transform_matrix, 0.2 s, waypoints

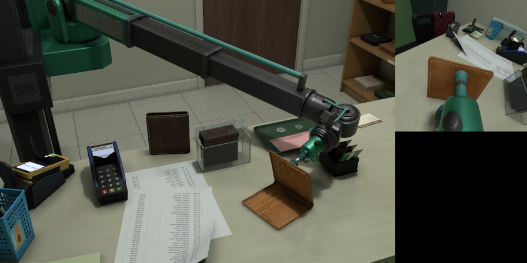R 434 -944 97, -91 -32 -26, -41 77 48, 40. Camera -2 -1644 696, 25 81 -53, 95 -31 -3
matrix: -0.048 -0.411 -0.910 0.434 -0.544 0.775 -0.322 -0.944 0.838 0.480 -0.261 0.097; gripper: 0.040

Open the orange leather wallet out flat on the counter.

matrix: -0.049 -0.412 -0.910 0.438 -0.548 0.773 -0.321 -0.942 0.835 0.482 -0.264 0.099
